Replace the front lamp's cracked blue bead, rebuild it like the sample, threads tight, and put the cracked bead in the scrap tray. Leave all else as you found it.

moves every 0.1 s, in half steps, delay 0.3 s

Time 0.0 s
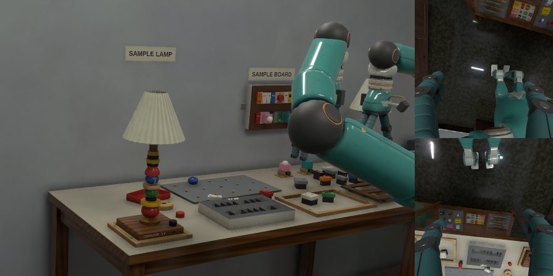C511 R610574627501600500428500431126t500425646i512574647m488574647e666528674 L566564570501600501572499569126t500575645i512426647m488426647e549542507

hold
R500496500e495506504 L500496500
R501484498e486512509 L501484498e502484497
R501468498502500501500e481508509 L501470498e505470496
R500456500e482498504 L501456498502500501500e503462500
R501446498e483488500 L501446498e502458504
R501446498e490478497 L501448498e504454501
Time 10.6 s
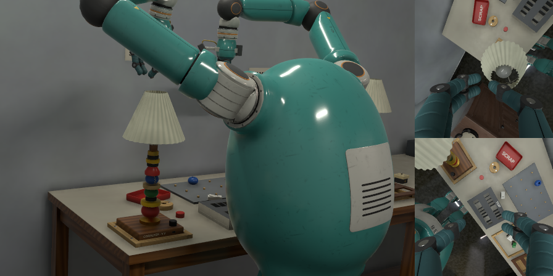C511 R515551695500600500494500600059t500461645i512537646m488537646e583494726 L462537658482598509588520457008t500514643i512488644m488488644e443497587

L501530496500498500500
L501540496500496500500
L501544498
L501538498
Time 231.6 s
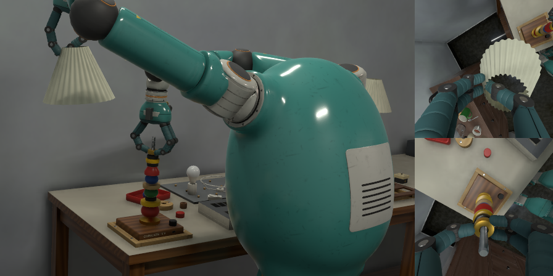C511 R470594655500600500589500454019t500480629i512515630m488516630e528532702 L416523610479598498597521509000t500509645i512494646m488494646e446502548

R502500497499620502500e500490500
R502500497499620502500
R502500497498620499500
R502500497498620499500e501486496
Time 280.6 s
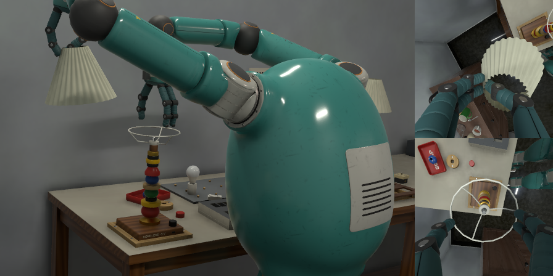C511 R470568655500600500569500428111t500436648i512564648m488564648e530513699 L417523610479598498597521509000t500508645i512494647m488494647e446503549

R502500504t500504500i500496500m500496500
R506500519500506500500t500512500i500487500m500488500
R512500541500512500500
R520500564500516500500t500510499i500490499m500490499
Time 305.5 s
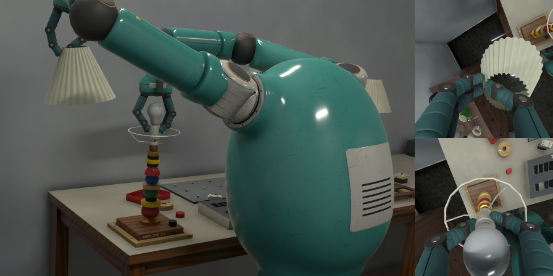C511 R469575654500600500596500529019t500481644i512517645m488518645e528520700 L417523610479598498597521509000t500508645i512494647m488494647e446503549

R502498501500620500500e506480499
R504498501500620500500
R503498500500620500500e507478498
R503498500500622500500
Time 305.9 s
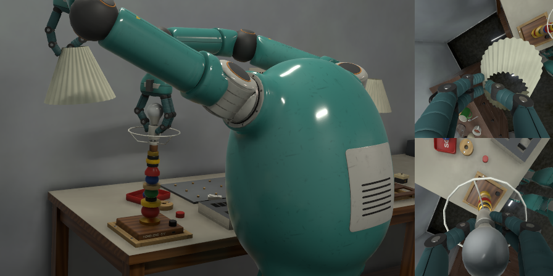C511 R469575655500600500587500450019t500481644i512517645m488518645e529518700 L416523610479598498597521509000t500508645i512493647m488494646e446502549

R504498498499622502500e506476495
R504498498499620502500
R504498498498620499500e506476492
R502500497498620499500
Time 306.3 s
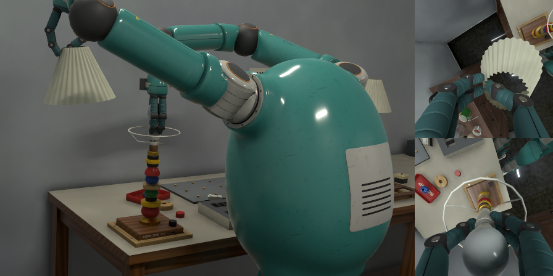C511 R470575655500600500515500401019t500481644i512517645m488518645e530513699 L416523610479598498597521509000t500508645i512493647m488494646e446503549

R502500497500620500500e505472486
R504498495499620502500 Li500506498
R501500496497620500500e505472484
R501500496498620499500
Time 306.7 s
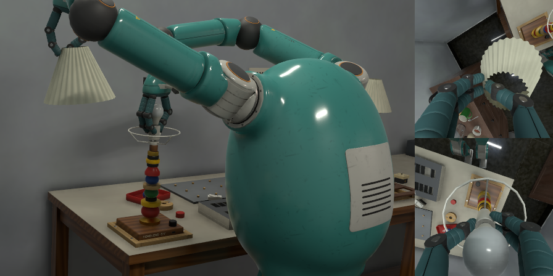C511 R470575655500600500441500419019t500481644i512517645m488518645e531508697 L416523610479598498597521509000t500508645i512493647m488494646e446503549

R501500496500620500500
R500500497500620500500e507472480
R500500497497620500500
R500500497499622502500e506470475
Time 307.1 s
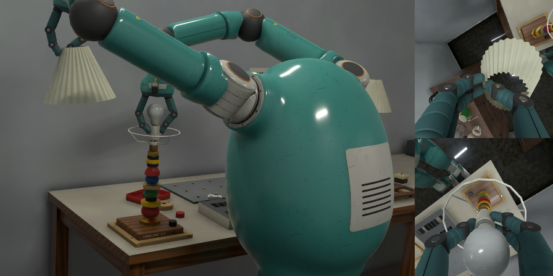C511 R470575654500600500400500496019t500481644i512517645m488518645e532502694 L416523610479598498597521509000t500508645i512493647m488494646e446503549

R500500497500620500500
R498500499498620499500e505472469
R498500499498620499500
R498500499500616500500
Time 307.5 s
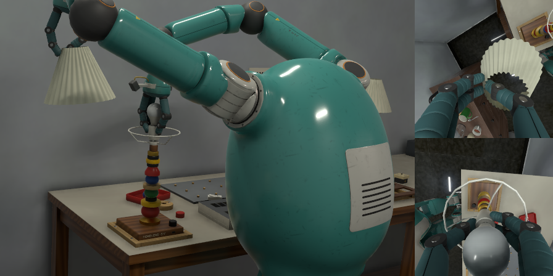C511 R470575654499600500443500582019t500482644i512517645m488518645e533497689 L416523610479598498597521509000t500508645i512494647m488494646e446503549

R500500500500594500500
R500500500500564500500t500516493i500489496m500486495e505484479
R500500500500538500500t500506498i500496499m500495499
R501500498500518500500t500499500i500501500m500501500
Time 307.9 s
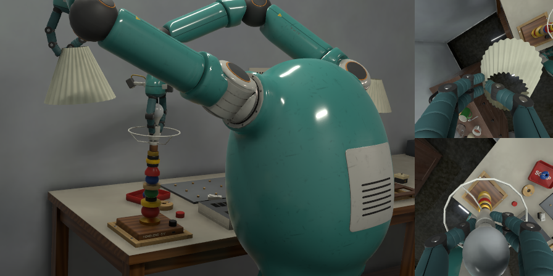C511 R469575654500600500528500596019t500482644i512517645m488518645e534492683 L416523610479598498597521509000t500508645i512494647m488494646e446503549

R501500498500506500500t500498500i500502500m500502500
Rt500497500i500503500m500503500
Rt500496500i500504500m500503500
Rm500503500
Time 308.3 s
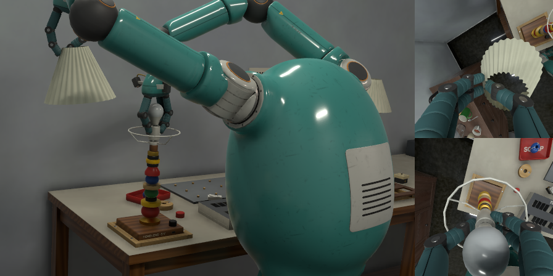C511 R469575654500600500557500582021t500481645i512518646m488519646e534490680 L416523610479598498597521509000t500508645i512494647m488494646e446503549

R500500500t500498500m500501500
hold
R499500502500492500500t500499500i500501500m500501500 Li500506497m500505498
R502500501500478500500t500498500i500502500
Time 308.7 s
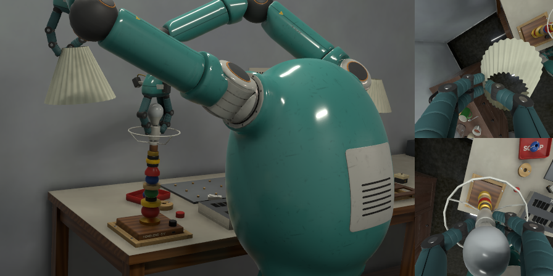C511 R469575654500600500558500581030t500476645i512523646m488523646e534489679 L417523610479598498597521509000t500508645i512494647m488494646e446503549

R503500500500442500500m500502501
R501500498500408500500t500498501i500502501e497518525
R500500500500390500500
R503500500500386500500
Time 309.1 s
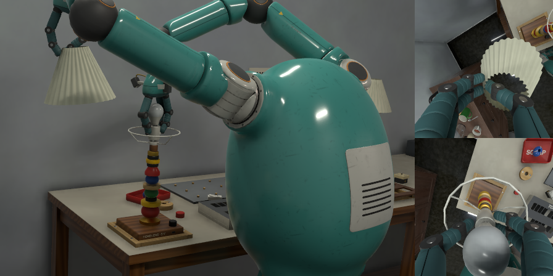C511 R469575654500600500547500588032t500475645i512524646m488524646e534490680 L416523610479598498597521509000t500509645i512494647m488494647e446503549

R503502500500386500500e499522529
R500498500502388501500
R501498498502388501500
R503500500500386500500e496524522
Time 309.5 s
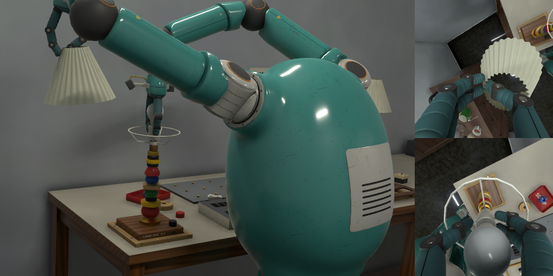C511 R470576654500600500468500595035t500473646i512526647m488526647e533495687 L416523610479598498597521509000t500509645i512494647m488494647e446502549

R502500501500386500500
R502500501501386498500
R502500501501386498500e495526516
R502500501500386500500
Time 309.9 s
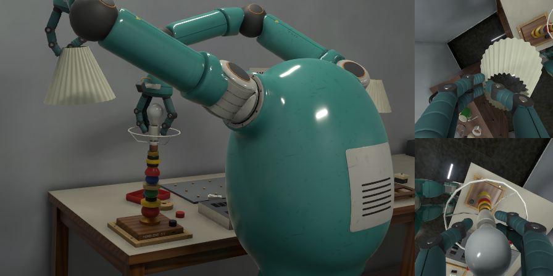C511 R470575654500600500408500539035t500473646i512526647m488526647e532500692 L417523610479598498597521509000t500509645i512494647m488494647e446503549

R500500503500388500500e498520513
R500500503500388500500
R499500502502386501500
R499502502502386501500e497520508
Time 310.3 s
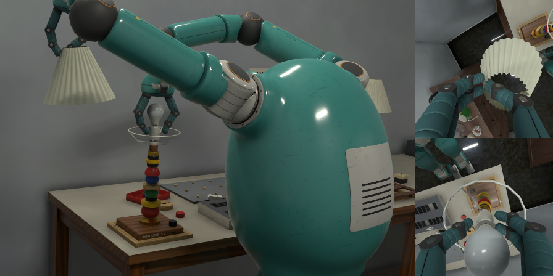C511 R470575654500600500406500467035t500473646i512526647m488526647e531506696 L416523610479598498597521509000t500509645i512494647m488494647e446503549

R499500502501386498500
R498498499501386498500
R500502500500386500500e495520506
R499500502502386501500
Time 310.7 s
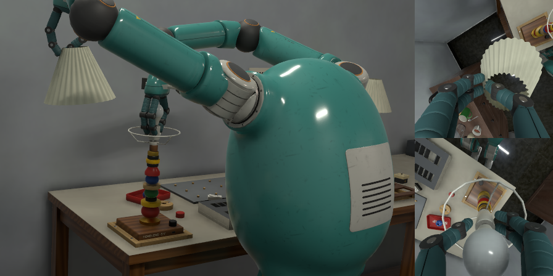C511 R470576655500600500462500407035t500473646i512526647m488526647e531511698 L416523610479598498597521509000t500509645i512494647m488494647e446503549

R498500503502386501500
R498500499500386500500e496516502
R498500499500388500500
R498500499502386501500t500505500i500495500m500495500
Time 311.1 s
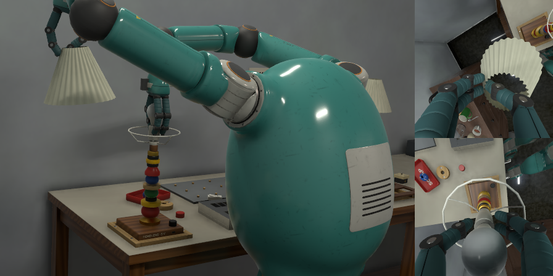C511 R470575655500600500545500411035t500473646i512526647m488526647e530515700 L416523610479598498597521509000t500509645i512494647m488494647e446502549

R497500500503386500500t500506500i500494500e496510499
R498500499503390500500m500495500
R498500499500414500500t500506500i500494500m500495500
R501500498500442500500t500501500i500494500m500495500
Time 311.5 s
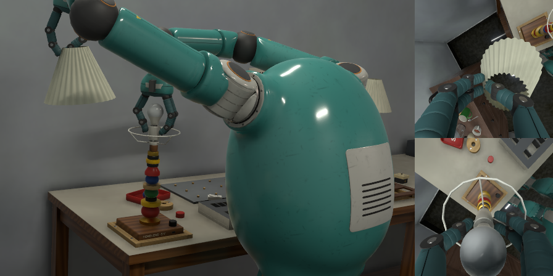C511 R470576655500600500599500485031t500475646i512524647m488524647e529519700 L416523610479598498597521509000t500509645i512494647m488494647e446502549

R500500500500470500500i500494500m500498500
Rt500506498i500496499m500496499
Rt500517494i500490496m500490496
Rt500521491i500487494m500486495
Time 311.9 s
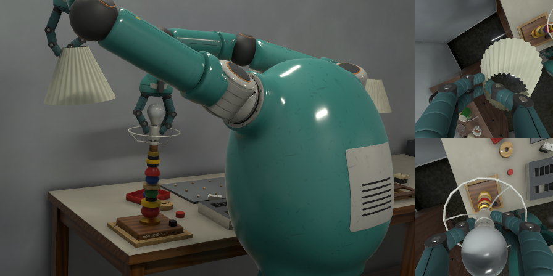C511 R469575655500600500592500540023t500478646i512518647m488519647e528521700 L416523610479598498597521509000t500508645i512494647m488494647e446503549

R500500500500508500500t500520492i500486494
R502500501500550500500m500486495e503488500
R502498501500596500500
R502500501500616500500
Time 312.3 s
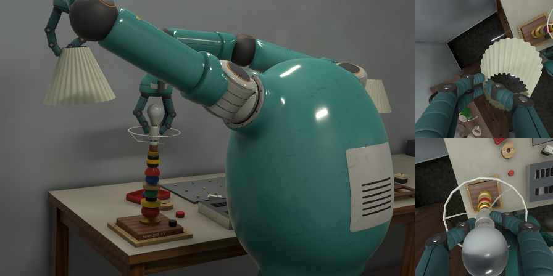C511 R469576654500600500591500541020t500481645i512517647m488518647e528521700 L416523610479598498597521509000t500508645i512494647m488494647e446503549

R503500500500620500500e506482499
R504498501499620502500
R504500501497620500500t500520491i500485494m500485494
R504500498498620499500t500523490i500483494m500483494e505480496
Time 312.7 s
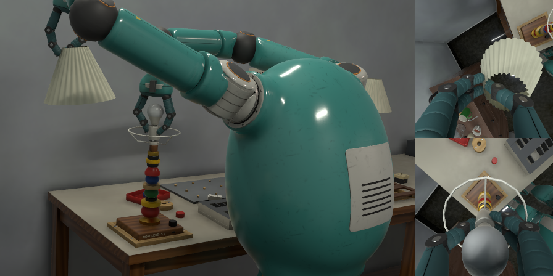C511 R469576655500600500599500484020t500481645i512517647m488518647e528519700 L416523610479598498597521509000t500508645i512494647m488494647e446503549

R504500498498620499500t500525489i500482493m500481493
R504500498500620500500t500526487i500481492m500481492
R504500498500620500500e503478492
R504500495498620499500t500526488
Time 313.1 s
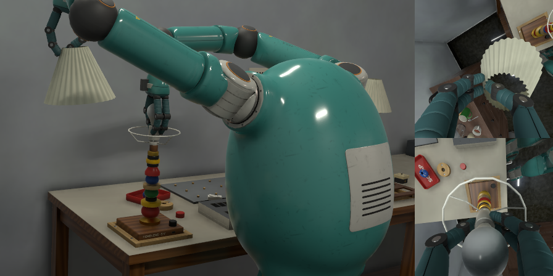C511 R470576655500600500549500413019t500481645i512517646m488518646e529515700 L416523610479598498597521509000t500508645i512494647m488494647e446503549

R504500495497620500500e504476491
R502500497500620500500
R501500496500620500500e504474485
R501500496497622500500
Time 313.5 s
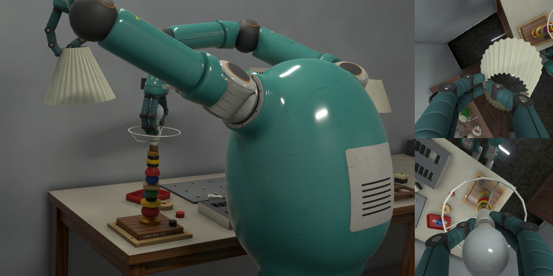C511 R470576655500600500453500412019t500481645i512517646m488518646e530511698 L416523610479598498597521509000t500508645i512494647m488494647e446503549

R501500496497620500500e505472484
R501500496498620499500
R499500494500620500500
R498500496500620500500e504474478
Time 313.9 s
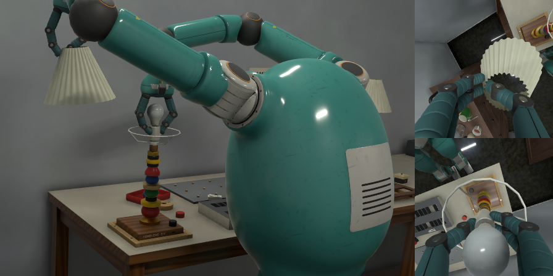C511 R470576654500600500402500482019t500481645i512517646m488518646e531506696 L416523610479598498597521509000t500508645i512494647m488494647e446503549

R500500497499620502500
R500500497499620502500e506470475
R498500499498620499500t500522490i500482493m500481493
R498500499498622499500t500524489i500480492m500479492e504474471
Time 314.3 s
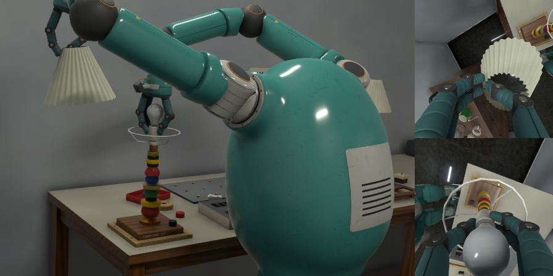C511 R470576654500600500425500566019t500482645i512517646m488518646e532500692 L416523610479598498597521509000t500508645i512494647m488494647e446503549

R500500500499618502500
R500500500500608500500t500522490i500482493m500481493e505474469
R500500500500592500500t500518493i500485495m500485495
R502500501500560500500t500506498i500495499m500495499
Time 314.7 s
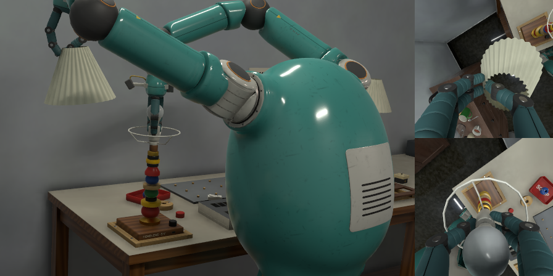C511 R469576654500600500504500600019t500482645i512517646m488518646e533494686 L416524610479598498597521509000t500509645i512494647m488494647e446502549

R502500501500526500500t500499500i500501500m500501500
R503502500500508500500t500498500i500502500m500502500
R501502498t500498500i500503500m500503500
Rt500497500i500504500m500504500
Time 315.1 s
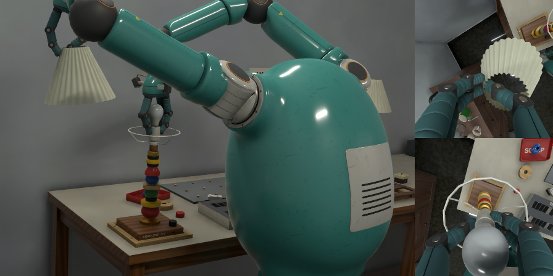C511 R469576654500600500557500582020t500480646i512518647m488518647e534490681 L416523610479598498597521509000t500508645i512494647m488494647e446503549

Rt500494500i500507500m500506500
Ri500507500
Rt500497500i500504500m500503500
R499500502500498500500
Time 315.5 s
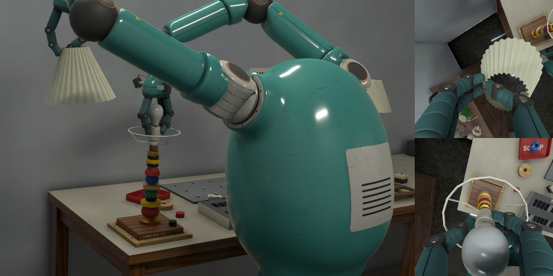C511 R469576654500600500558500581027t500477646i512522647m488522647e534490681 L416523610479598498597521509000t500508645i512494647m488494647e446503549

R500498500500492500500i500499500
R500498500500480500500
R500500500500442500500e498510513
R500500500500406500500
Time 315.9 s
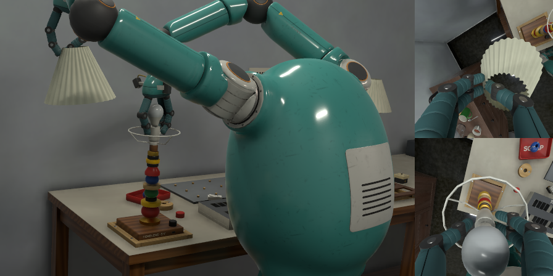C511 R469576654500600500557500582036t500473646i512527647m488526647e534490681 L417523610479598498597521509000t500508645i512494647m488494647e446503549

R501500498500390500500
R501502498500388500500e494526528 Lt500492496m500504498
R501500498500386500500
R501498498502386501500
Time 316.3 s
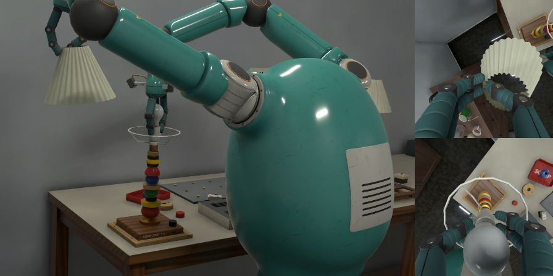C511 R470575654500600500510500599035t500473646i512526647m488526647e534492684 L417523610479598498597521509000t500508645i512494647m488494647e446502548

R503500500502388501500e496522522
R502500501500388500500
R502500501501386498500e494526518
R500498500500386500500
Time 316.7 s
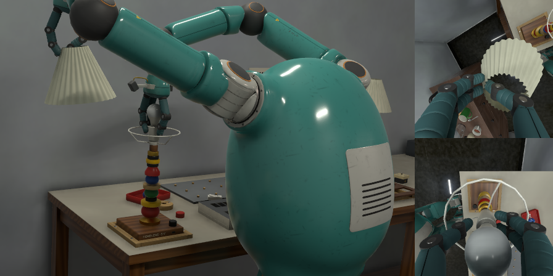C511 R470576654500600500432500574035t500473646i512526647m488526647e532499690 L416523610479598498597521509000t500508645i512494647m488493647e446502549

R500500500500386500500e496522515
R502502501502386501500
R502500501502388501500
R500500503501388498500e497522510
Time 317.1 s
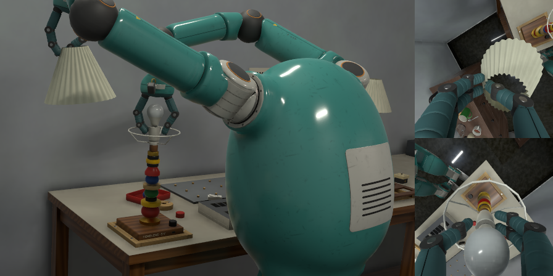C511 R470575654500600500400500509035t500473646i512526647m488526647e531504695 L416523610479598498597521509000t500508645i512494647m488493647e446503549

R500500503501386498500
R500500500502384501500e497520508
R500502500500386500500
R499500502500386500500e495520506
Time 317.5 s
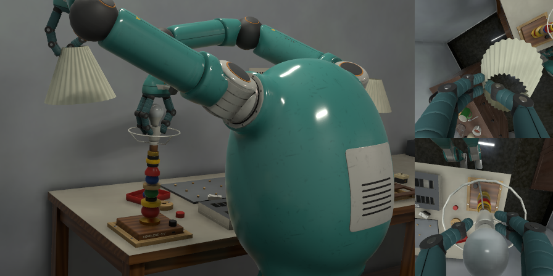C511 R470576654500600500435500424035t500473646i512526647m488526647e531509697 L417523610479598498597521509000t500508645i512494647m488493647e446503549

R499502502501388498500
R499500502503386500500e496514502
R497498500502386501500
R499498502500386500500
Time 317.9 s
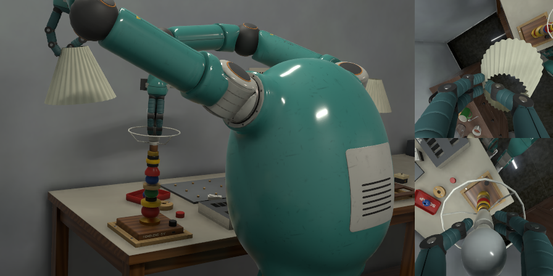C511 R470576655500600500515500401035t500473646i512526647m488526647e530514699 L416523610479598498597521509000t500508645i512494647m488493647e446503549

R497500500500386500500e496516502
R497500500502388501500t500505500i500495500m500495500
R498500499502386501500t500506500i500494500
R500502497500390500500i500494500m500494500e497512500
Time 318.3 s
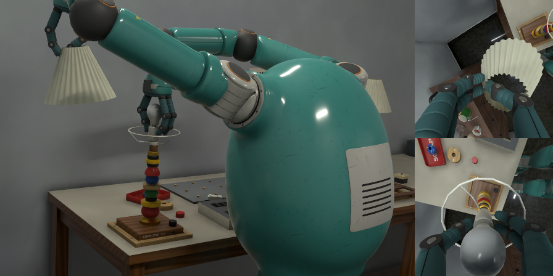C511 R470576655500600500578500437035t500473646i512526647m488526647e529518700 L417523610479598498597521509000t500508645i512494647m488493647e446503549

R498500499500414500500t500506500i500494500m500494500
R500500500500442500500t500501500i500494500m500494500
R500500500500470500500i500494500m500499500
R500500500t500510496i500493497m500493497
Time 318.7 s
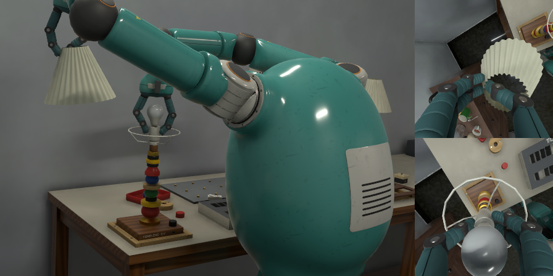C511 R469576655500600500597500523025t500478646i512520647m488521647e528521700 L416523610479598498597521509000t500508645i512494647m488493647e446503549

Rt500521491i500487494m500487494
Rt500524489i500484492m500484493
R500500500500508500500t500519492i500487495m500488495
R500498500500550500500t500518493
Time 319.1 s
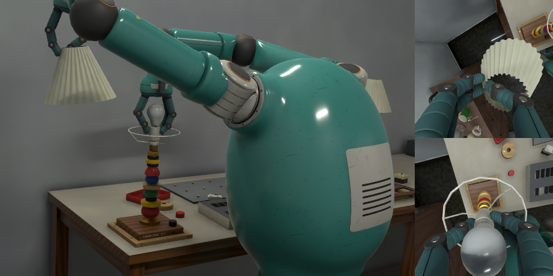C511 R470576655500600499591500542021t500479646i512517647m488518647e528522700 L417523610479598498597521509000t500508645i512494647m488493647e446502549

R502498501500596500500e502484497
R503500500500616500500m500487496
R503500500500620500500
R503500500498620499500t500520492i500486495m500486495e504482498
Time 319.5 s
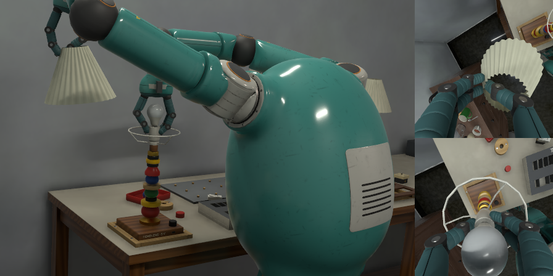C511 R469576655500600500596500527020t500481645i512517646m488518646e528521700 L416523610479598498597521509000t500508645i512494647m488493647e446502549

R503500500498620499500t500522490i500484494m500485494
R504500498500620500500t500523490m500484494
R504500498500620500500t500525488i500482492m500482493e505478496
R504500498499620502500
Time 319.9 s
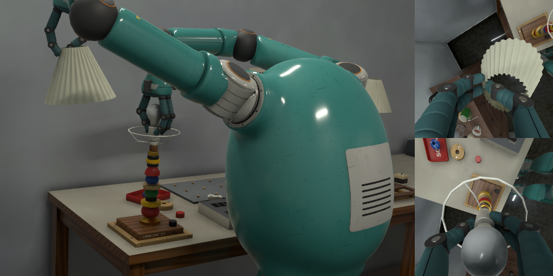C511 R470576655500600500575500434020t500480645i512517646m488517646e529518700 L416523610479598498597521509000t500508645i512494647m488493647e446502549

R504500498499620502500
R504500495498620499500e503478492
R504500495498620499500
R502500497498620499500e504474488
